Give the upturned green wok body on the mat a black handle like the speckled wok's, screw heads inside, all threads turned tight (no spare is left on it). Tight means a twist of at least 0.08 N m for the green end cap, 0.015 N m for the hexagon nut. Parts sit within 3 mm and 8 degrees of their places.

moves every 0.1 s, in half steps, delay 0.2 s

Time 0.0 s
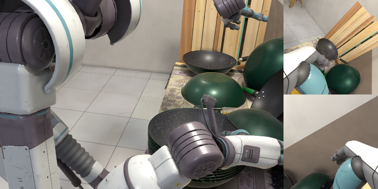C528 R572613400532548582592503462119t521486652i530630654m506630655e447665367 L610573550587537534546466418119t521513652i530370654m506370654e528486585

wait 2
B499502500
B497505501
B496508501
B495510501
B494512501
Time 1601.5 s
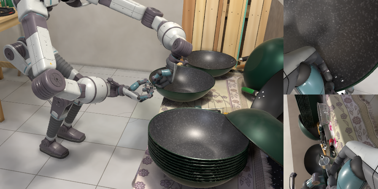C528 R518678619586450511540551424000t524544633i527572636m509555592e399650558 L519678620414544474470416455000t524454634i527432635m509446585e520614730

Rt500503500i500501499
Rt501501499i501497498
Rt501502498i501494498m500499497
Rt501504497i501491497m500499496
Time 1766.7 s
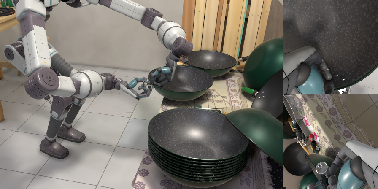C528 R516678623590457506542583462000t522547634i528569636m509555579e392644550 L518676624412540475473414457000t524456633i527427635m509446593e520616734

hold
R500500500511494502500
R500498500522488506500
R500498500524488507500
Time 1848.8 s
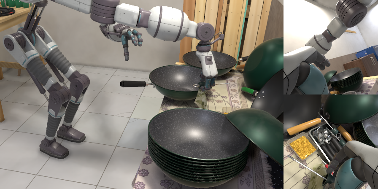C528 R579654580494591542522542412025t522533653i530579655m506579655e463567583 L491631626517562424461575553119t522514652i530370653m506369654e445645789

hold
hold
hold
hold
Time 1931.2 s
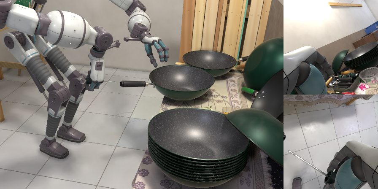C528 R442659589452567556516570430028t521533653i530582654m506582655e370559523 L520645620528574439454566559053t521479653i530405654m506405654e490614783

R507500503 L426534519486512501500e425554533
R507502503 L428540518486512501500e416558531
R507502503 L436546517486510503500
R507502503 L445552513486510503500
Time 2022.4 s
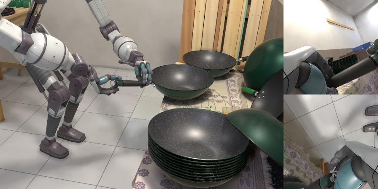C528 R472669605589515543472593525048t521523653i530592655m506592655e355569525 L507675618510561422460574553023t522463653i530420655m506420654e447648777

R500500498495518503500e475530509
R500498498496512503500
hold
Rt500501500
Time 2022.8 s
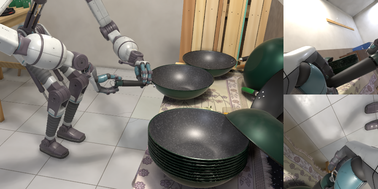C528 R472669604592518533472593525048t522523653i530592655m506592655e349576527 L507675618510561422460574553023t522463653i530420655m506420654e448648777

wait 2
Rt500504500i500496500m500496500
Rt500506500i500495500m500495500
Rt500501500i500495500m500495500
Rt500499500i500495500m500495500
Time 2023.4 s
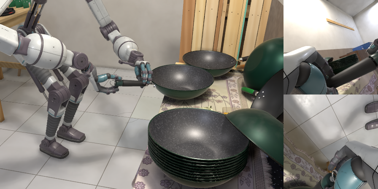C528 R472669604592518533473593525043t521525654i530589655m506589655e349576527 L507675618510561422460574553023t522463653i530420655m506420654e448648777

Ri500495500m500495500 Lt501480494i499514495m500505498
Ri500495500m500495500
Ri500495500m500495500
Ri500495500m500495500
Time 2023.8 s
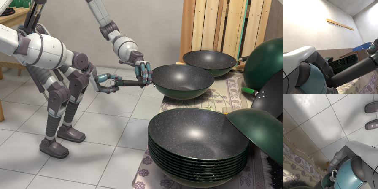C528 R472669604592518533473593525039t521524654i530584655m506583655e349576527 L507675618510561422460575553023t522463653i530420655m506420654e448648777

Ri500495500m500495500
Ri500494500m499494500
Ri500494500m499494500
Ri500494500m500494500
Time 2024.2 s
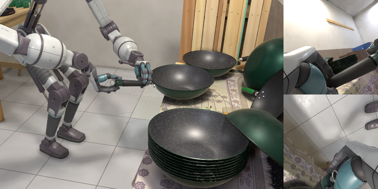C528 R472669604592518533473593525033t521524654i530577655m506576655e349576527 L507675618510561422460575553023t522463653i529420654m506420654e448648777

Ri500499500m500494500
Rm500494500
Rm500494499
Rt501507499i500496499m500499499
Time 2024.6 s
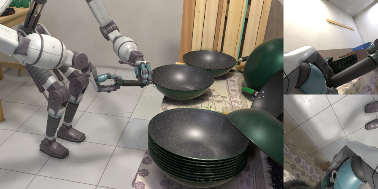C528 R472669604592518533473593525029t521523654i530574655m506570655e349576527 L507675618510561422460575553023t522463653i529420654m506420654e448648777

Rt501512498i500493498m500499498
Rt501513498
Rt500511499m501498499
hold
hold
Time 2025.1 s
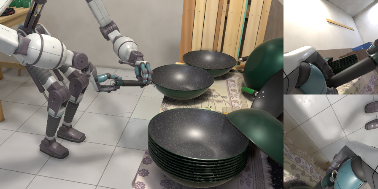C528 R472669604592518533472593525026t521525653i530574655m506569654e349576527 L507675618510561422460575553023t522463653i529420654m506420654e448648777

hold
R500502502513502504500
R500502502526504509500
R500502502529506511500t502511498i499493498m500496498
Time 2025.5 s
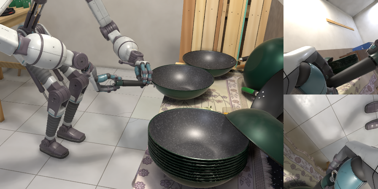C528 R472669605592518534472592528026t520525654i530574655m506570655e350575527 L507675618510561422460574553023t522463653i529420654m506420654e448648777

R500500502522504508500t502512498i499492498e536462489
R500500500516502507500t502513498e537464491
R502500500513502505500e527476495
R500500502513502505500t502513498
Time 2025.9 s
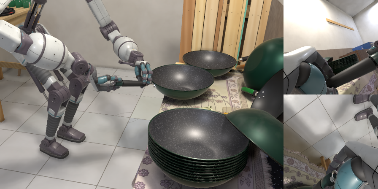C528 R472669605593518533468584545026t520525654i529574655m506569655e356568524 L507675618510561422460575553023t522463653i529420654m506420654e448648777

R500500502513502505500
R500500502513502505500
R500500502517502505500
R501500504524504507500
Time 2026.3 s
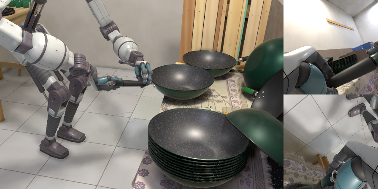C528 R472669604592519533465578553026t520525654i529574655m506569654e355569525 L507675618510562422460574553023t522463653i529420654m506420654e448648777

R499500504526504509500
R500500502531506510500
R500500502537508511500
R500500502542508514500
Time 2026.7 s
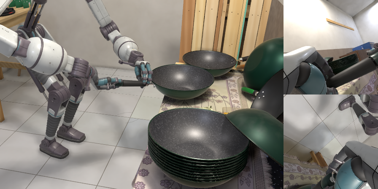C528 R472669605592519533463564567026t520525654i529574655m506569654e349576527 L507675618510562422460574553023t522463653i529421654m506420654e448648777

R501500504544508514500
R500500502544508514500
R500500502544508516500
R500500502544508516500
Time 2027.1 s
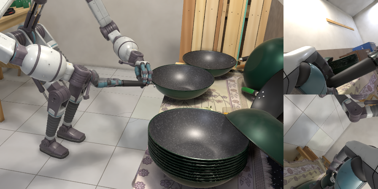C528 R472669605592518533462536585026t520525654i529574655m506569654e345584530 L507675618510562422460574554023t522464653i529421654m506420654e448648777

R500502502544508514500
R500502502544510514500
R500502502544510516500e502528512
R499502504544508516500
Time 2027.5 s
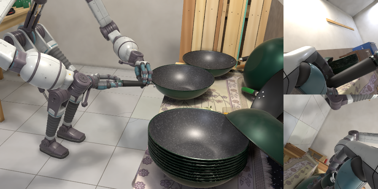C528 R472669605593518533467498594026t520525654i529574655m506569654e344590533 L507675618510562422460574554023t521464653i529421654m506420654e448648777

R500502502544508516500t504513498i500492497m500497499
R498502502544508516500
R498502502544508516500
R499502504544510516500
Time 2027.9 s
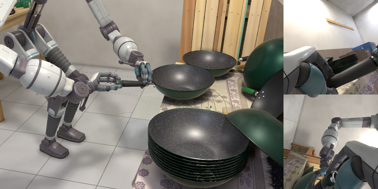C528 R472668605592518534474464590026t520525654i530574655m506570655e345596535 L507675618510562422460574554023t521464653i529421654m506421654e448648777

R499504504544510516500
R499504504544508516500 Lt502479494i500512497
R498502502544508516500
R499502504544508516500
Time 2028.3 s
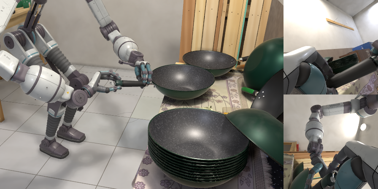C528 R472668605592518533485438577026t520526653i530574655m506570655e344602539 L507676618510562422460574554023t521464653i529421654m506421654e448648777

R499502504544508516500e499528516
R499502504544508516500
R499502504544508516500
R499502504544508516500
